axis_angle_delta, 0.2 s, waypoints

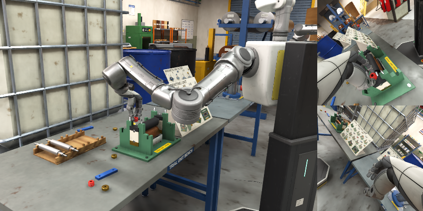R 407 -447 351, 0 0 -100, 57 82 0, 34, tips 14 26 134, 25 76 136, 7 76 136, -11 76 131. L 232 636 172, -3 -2 -100, -54 84 0, 6, tips 16 -36 134, 26 -66 136, 6 -53 131, -11 -47 60. Base. Camera -851 1033 539, 87 -41 -26, -42 -91 2

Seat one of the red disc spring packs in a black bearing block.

right position: 0.0 0.0 0.0; gripper: 3.4; thumb: 0.0 0.0 0.0; middle: 0.0 -0.1 0.0
left position: 0.0 0.0 -0.8; rotation: -0.44 0.89 0.12 0.1; gripper: 0.0; thumb: 0.1 -1.0 -0.3; index: -0.2 1.2 -0.4; middle: 0.0 0.1 -0.1; ring: 0.0 0.0 0.0
base: 0.0 0.0 0.0
